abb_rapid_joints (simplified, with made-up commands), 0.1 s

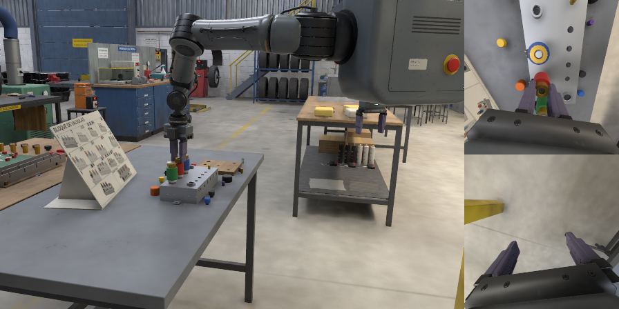R joints 101 43 -116 93 -72 7 139, 518 -289 205, 0 0 -100, 0 100 0, 94. L joints 95 53 -125 70 -61 13 -115, 527 491 130, 0 0 -100, -70 -71 0, 25. Torso joints 536. Base. Camera -891 730 485, 93 -29 -23, -29 -96 2
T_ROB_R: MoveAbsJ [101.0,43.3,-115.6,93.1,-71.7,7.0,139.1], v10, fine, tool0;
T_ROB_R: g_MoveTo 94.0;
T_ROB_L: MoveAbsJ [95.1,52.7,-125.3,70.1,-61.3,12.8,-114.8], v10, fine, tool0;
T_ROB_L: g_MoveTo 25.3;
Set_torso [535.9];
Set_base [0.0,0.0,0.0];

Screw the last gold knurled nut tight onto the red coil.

T_ROB_R: MoveAbsJ [101.6,43.5,-115.4,93.3,-72.2,7.4,139.2], v30, fine, tool0;
T_ROB_L: MoveAbsJ [96.3,52.5,-126.5,70.2,-61.4,14.0,-142.5], v50, fine, tool0;
T_ROB_L: g_MoveTo 15.9;
Set_torso [530.3];
